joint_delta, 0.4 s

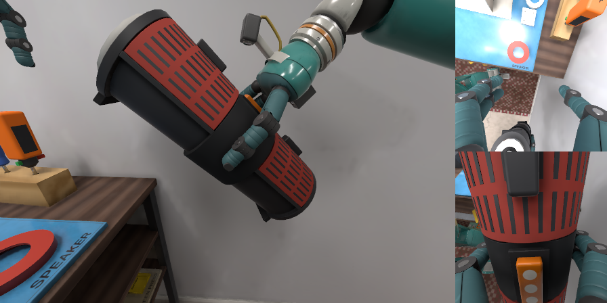R joints 56 52 -36 113 -84 71 -118, 412 -48 1006, 1 69 -72, 100 -1 0, 104, tips 0 -62 146, 12 59 147, -12 59 147. L joints 147 58 -144 91 142 -69 -160, 475 259 1122, 0 0 -100, 100 -8 0, 91, tips 0 55 146, 12 -54 147, -12 -53 147. Torso joints 485. Base. Head -9 23. Camera 200 -15 1078, 91 -15 -39, -16 -99 0

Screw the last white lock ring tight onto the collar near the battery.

R500500499499502501500485t500537499i500468500m500469500 L395511575367460436633502t500501500i500500500m500499500 T501 B500500500
